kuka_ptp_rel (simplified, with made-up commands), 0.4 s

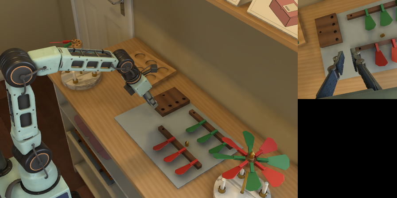R joints -8 1 -12 112 4 42 -7, 526 -21 1018, 43 1 -90, 2 -100 -1, 22. Torso joints 242. Base. Camera -91 -937 2019, 41 62 -67, 83 -56 -2

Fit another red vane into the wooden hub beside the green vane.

PTP_REL {A1 8.53, A2 6.13, A3 -4.40, A4 0.81, A5 12.02, A6 -3.95, A7 -20.52}
